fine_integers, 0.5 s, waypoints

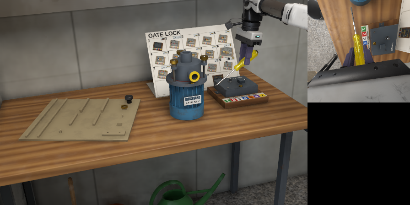R 680 252 208, 6 11 -99, 92 -39 1, 26. Base. Camera -117 1406 663, 69 -59 -41, -66 -75 -5
68029,25225,20835,-25637,-16930,-1680,2595,0,0,0

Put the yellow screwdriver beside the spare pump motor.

64366,38076,15635,-23003,-13853,-8063,35,1,16,-1
